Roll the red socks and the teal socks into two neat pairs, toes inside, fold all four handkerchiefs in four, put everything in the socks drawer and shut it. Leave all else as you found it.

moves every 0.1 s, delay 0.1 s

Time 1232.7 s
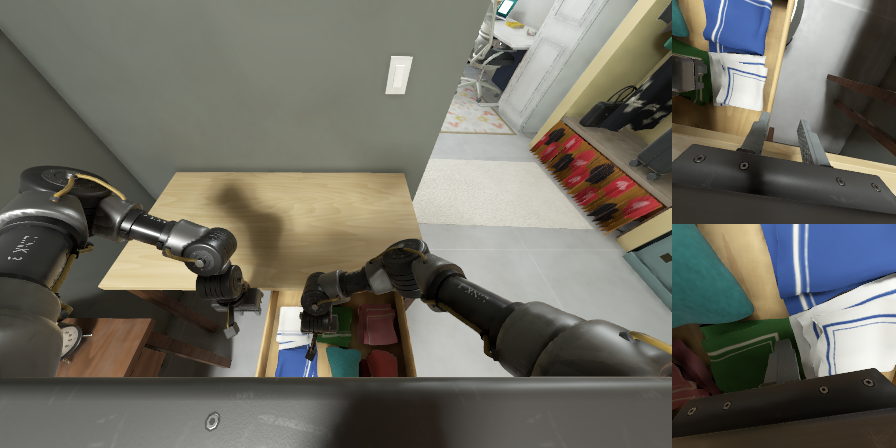C552 R487709296500600507400500500000e540610306 L436672300500600500400500500040e386570315 E500552

R500494500
R500496500
hold
hold
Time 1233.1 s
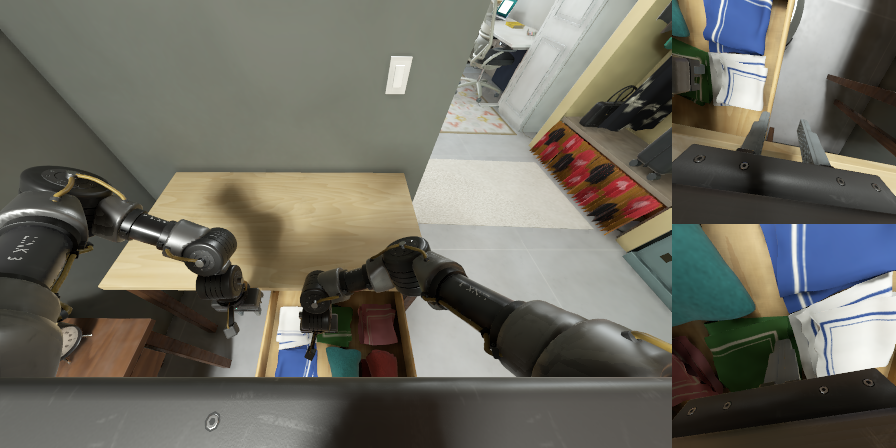C552 R487707296500600507400500500000e540610306 L436672300500600500400500500040e386570315 E500552

hold
R502492499e499494505
R503484498
R503480497
R506479497500500500510
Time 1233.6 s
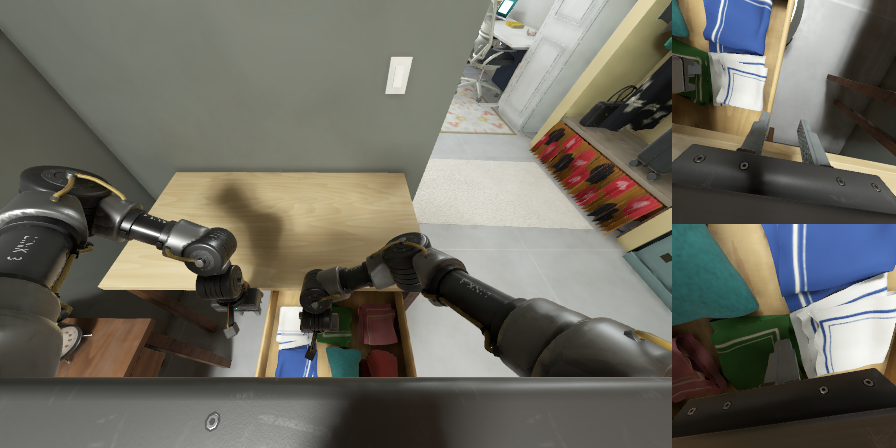C552 R488703296499600507400499500000e541607309 L436671300500600500400500500040e386570315 E500552

R519478497500500499507
R533477497499500499510
R540477496e530480520
R542477497499500500506e527472522
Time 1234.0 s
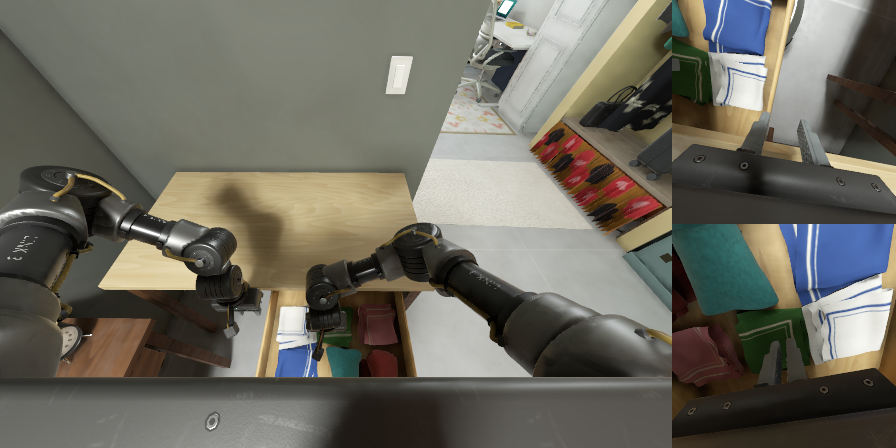C552 R497694294500600507400500500004e550601315 L436671300500600500400500500040e386570315 E500552

R543477496e528473519
R542478495498500500505e530475516
R542482497e533479512
R543488499498500499505
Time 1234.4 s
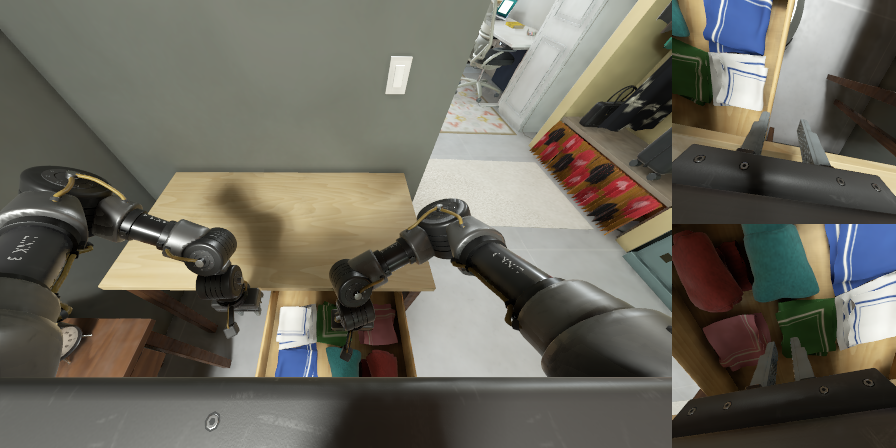C552 R514684293499600506400499500020e563591322 L436671300500600500400500500040e386570315 E500552

R544491500498500499500
R543491500498500500505
R543490500498500500500
R543491500498500499505
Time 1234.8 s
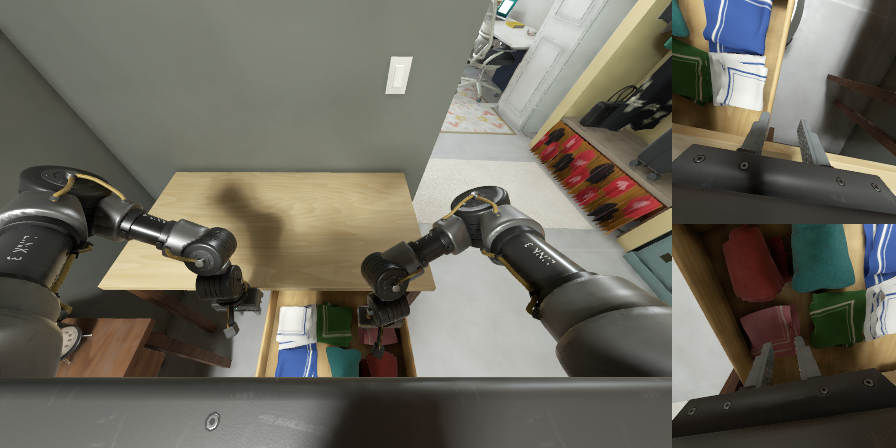C552 R532680292499600503400499500030e582586322 L436671300500600500400500500040e385570315 E500552

R543491500
R543491500498500500505
R543490500
R540491500499500500500e547484483
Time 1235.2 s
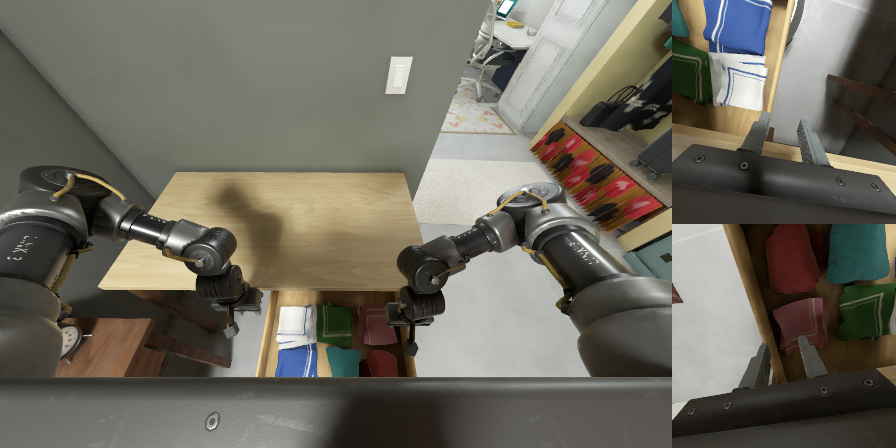C552 R550676293500600501400500500040e604581317 L436671300500600500400500500040e386570315 E500552

R525495499e528488490
R509498500e510495496
hold
hold
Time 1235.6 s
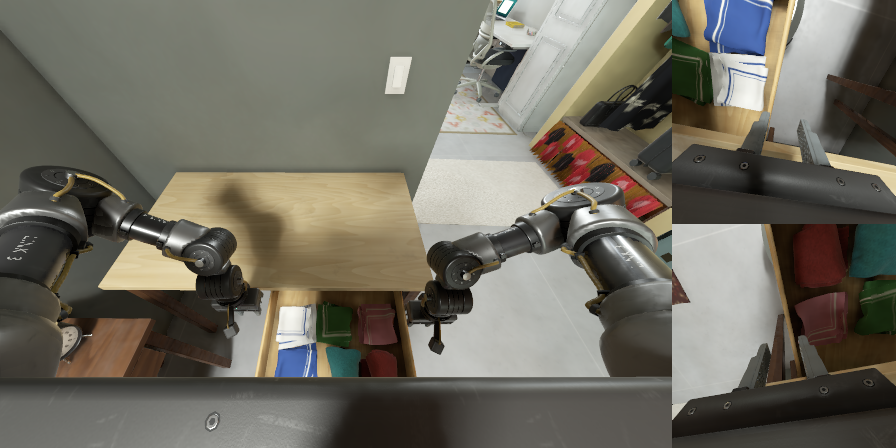C552 R559674293500600500400500500040e610578314 L436671300500600500400500500040e385570315 E500552

hold
B496500500
B485500500
B471500501
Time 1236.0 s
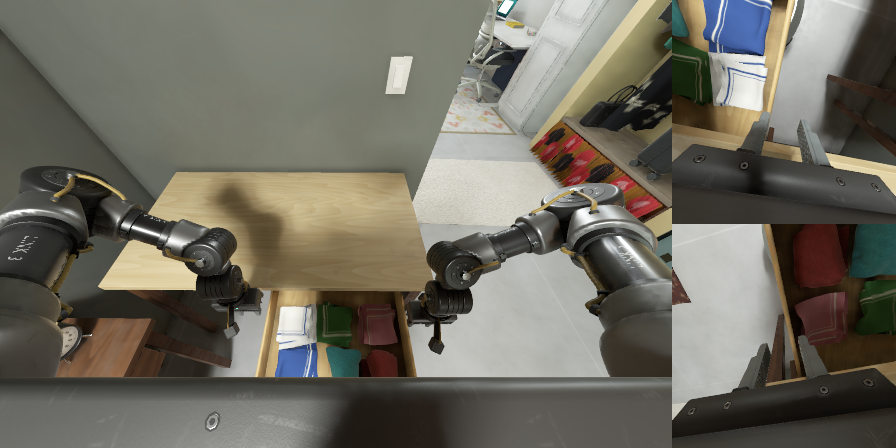C553 R559674292500600500400500500040e610578312 L436672299500600500400500500040e385570313 E500552

B458500501
B448500501
B444500501
B446500501
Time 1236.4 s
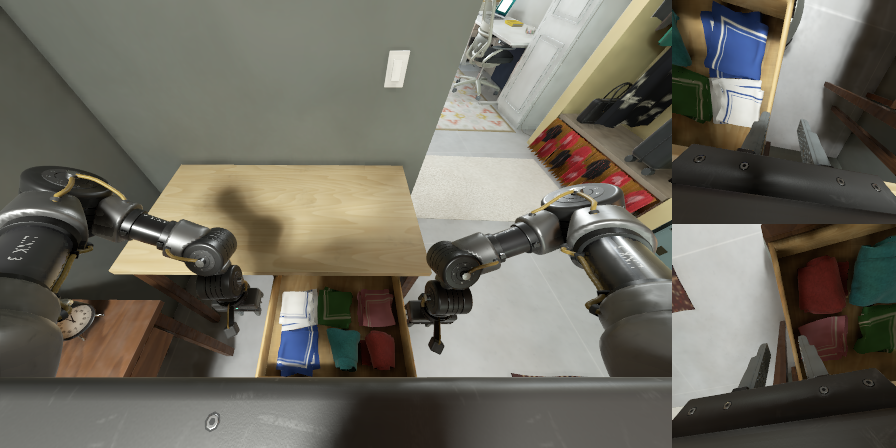C552 R559674293500600500400500500040e611578311 L436672300500600500400500500040e386570312 E500552

B454500500
L500501502 B464500500
R500501503499500500500 B478500500
hold
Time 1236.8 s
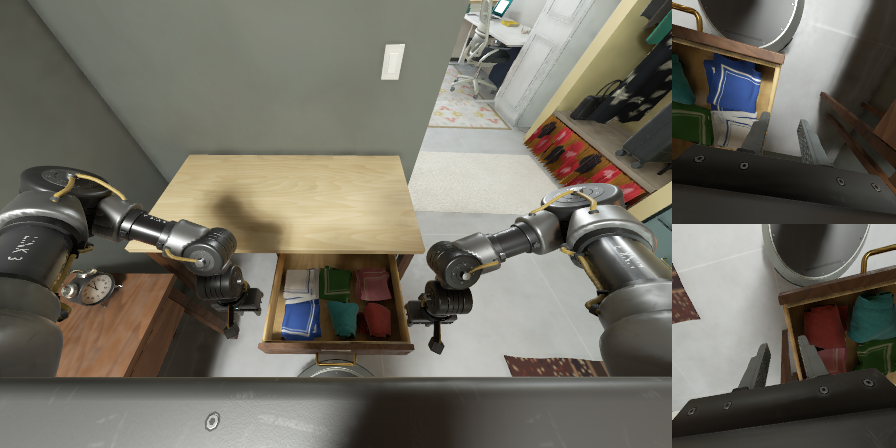C552 R559674293500600501400500500040e611578315 L436671300500600500400500500040e386570316 E500552

hold
hold
hold
hold
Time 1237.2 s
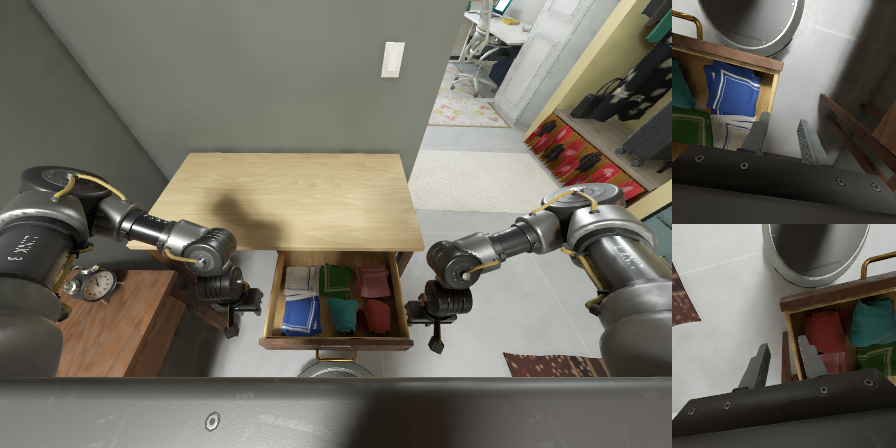C553 R559674292500600500400500500040e611578313 L436672299500600500400500500040e386570314 E500552

R486505504501500500522
R471511512502500500540
R463514517503500500540
R464514517503500500536
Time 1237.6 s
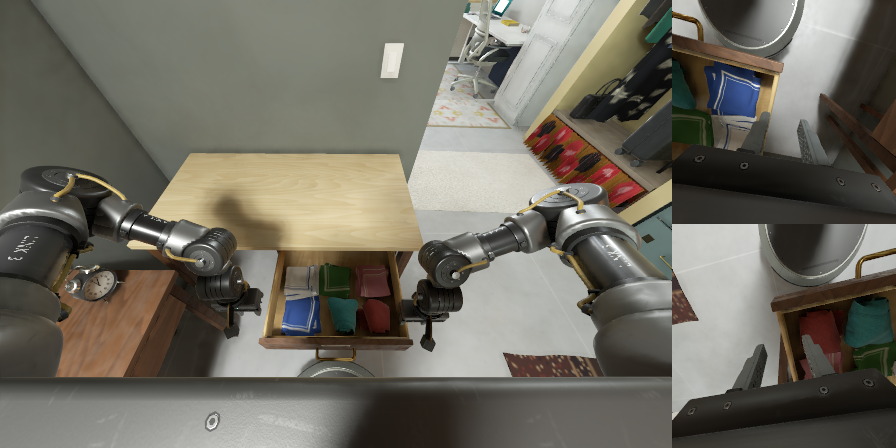C552 R553676295500600501400500500057e604581317 L436671300500600500400500500040e385570316 E500552

R471515511
R479516507501500500516
R483517507
R483518508500500500508
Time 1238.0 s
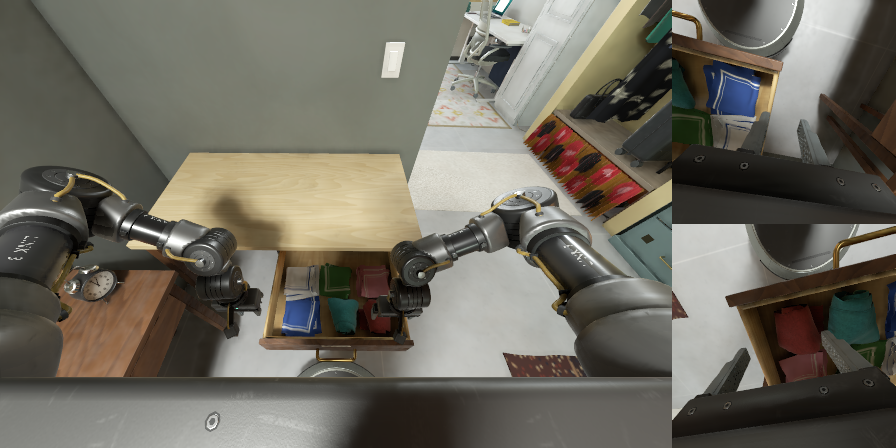C552 R540684301500600504400500500102e590588320 L436671300500600500400500500040e386570316 E500552

R483517507
R484516506
R490510504
hold
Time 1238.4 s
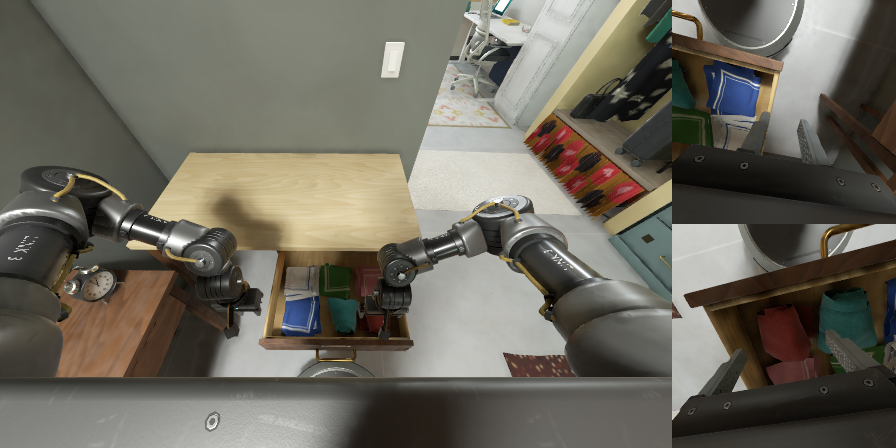C552 R533691303501600503400501500110e584592319 L437672300500600500400500500040e386570315 E500552

R500500500
hold
hold
R502508501e501502499
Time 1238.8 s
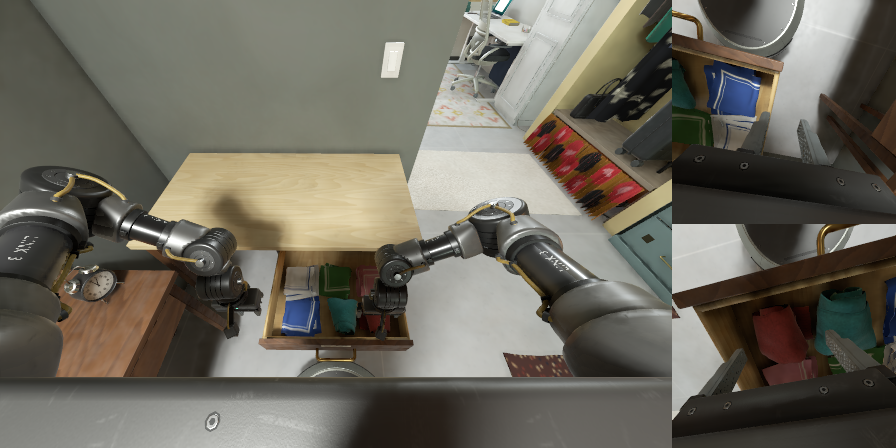C552 R533691304500600504400500500110e584592319 L436672300500600500400500500040e385570315 E500552

R504516501
R505521501
R505520502
R503519501
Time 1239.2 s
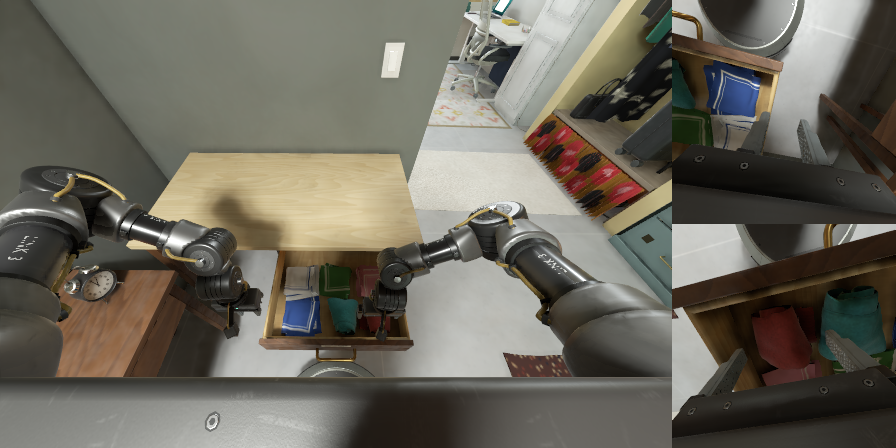C552 R534698304501600503400501500110e585596317 L436671300500600500400500500040e386570315 E500552

R501518500
R500518500
R500516500
R498511499
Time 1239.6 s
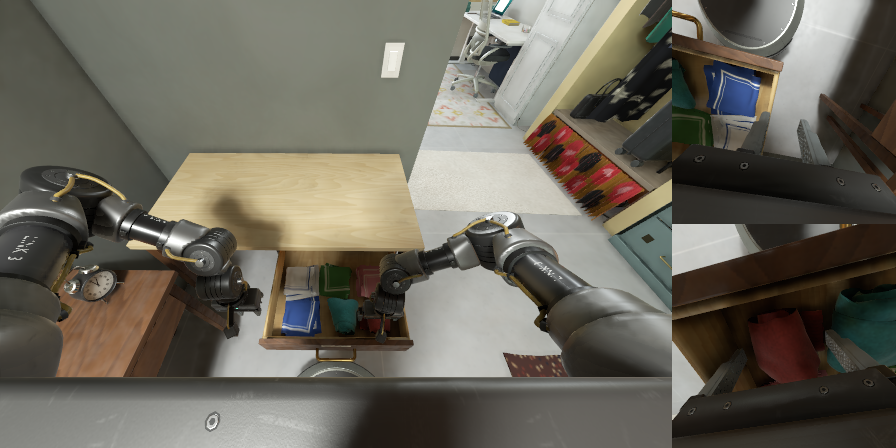C552 R535705304501600503400501500110e585600315 L436671300500600500400500500040e386570315 E500552

R495505500
R494502500
R495501500
R497503500
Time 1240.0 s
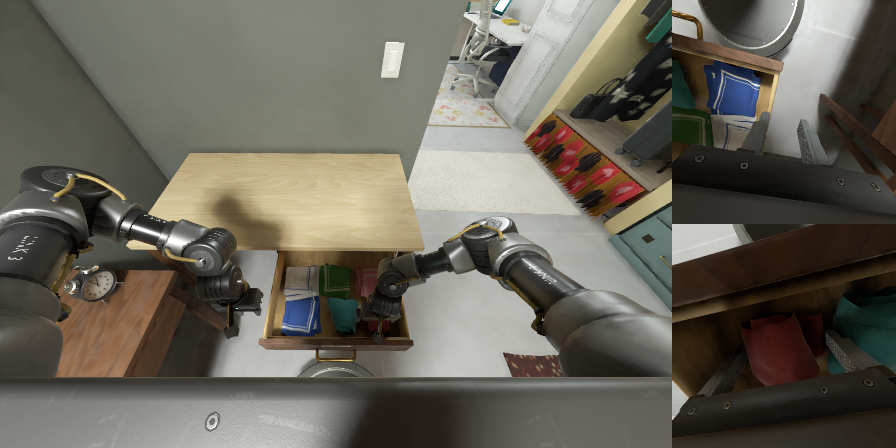C552 R533708304500600504400500500110e583602314 L436671300500600500400500500040e386570315 E500552

R499505500
R500506500
R500506500
hold
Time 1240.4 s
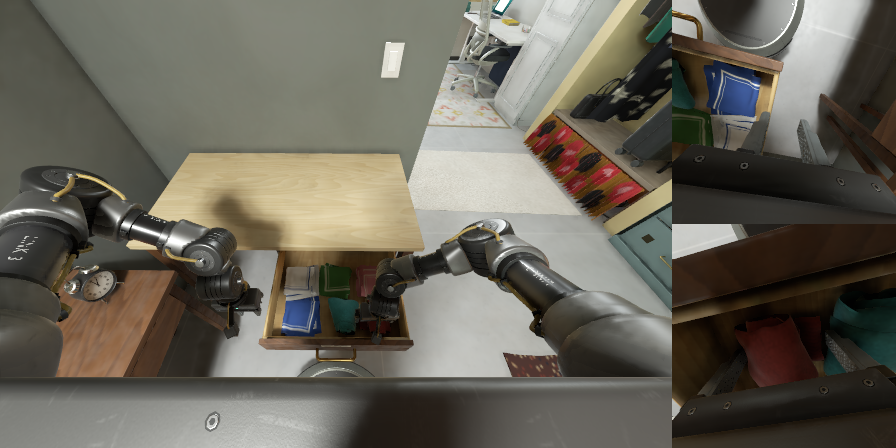C552 R533710304500600504400500500110e582603313 L436671300500600500400500500040e386570315 E500552

hold
hold
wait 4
R501500500500500500497
R503500500
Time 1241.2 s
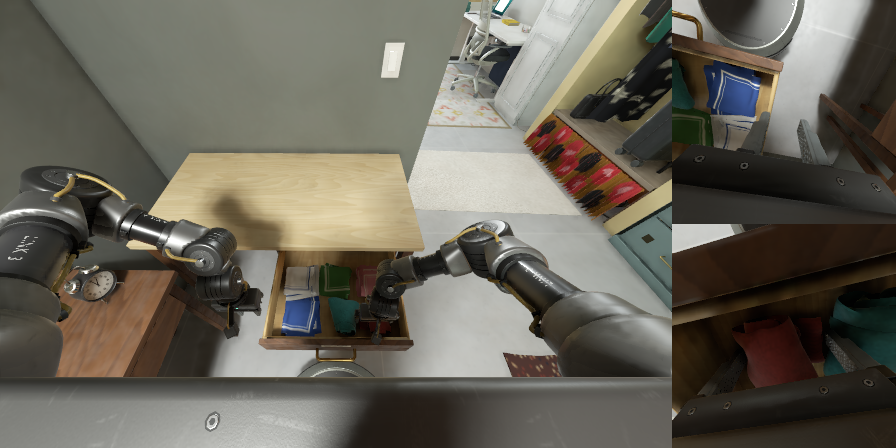C552 R533711304500600504400500500110e582604313 L436672300500600500400500500040e386570315 E500552

R504500500
R505500500500500500497
R505500500
R504500500500500500497
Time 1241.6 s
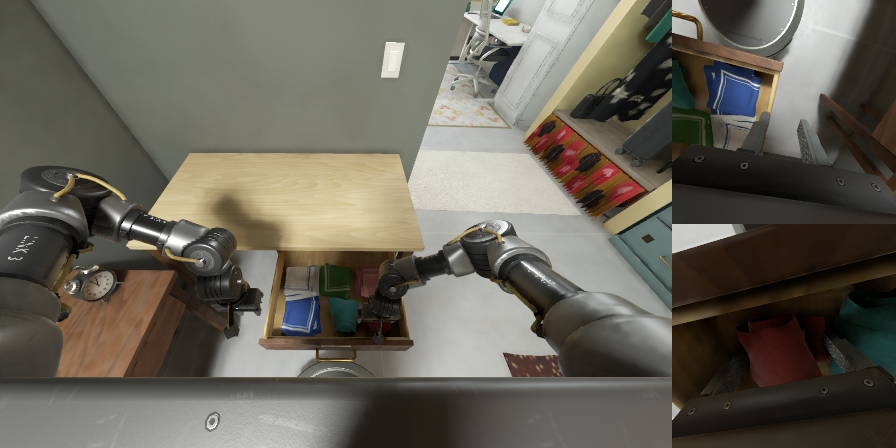C552 R534711304500600504400500500105e583603313 L436671300500600500400500500040e386570315 E500552

R504500500
R504500500500500500497
hold
R501500500500500500497
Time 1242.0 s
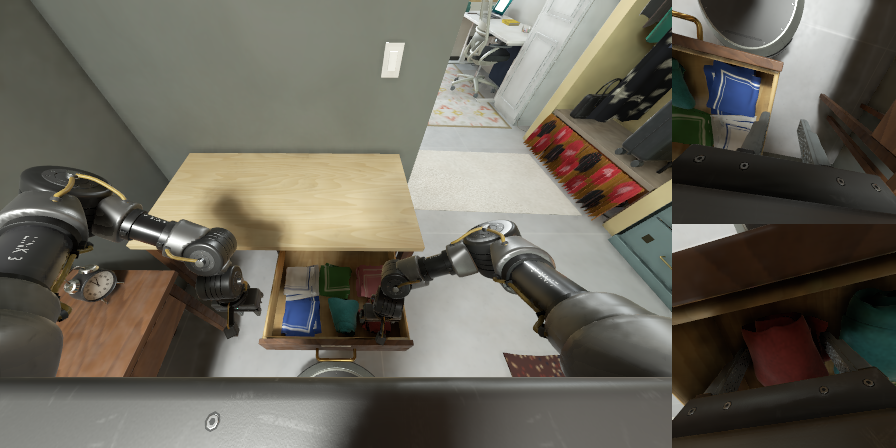C552 R536711304500600504400500500099e585603313 L436671300500600500400500500040e386570315 E500552

R500500500
R500500500500500500497
hold
R500500500500500500497
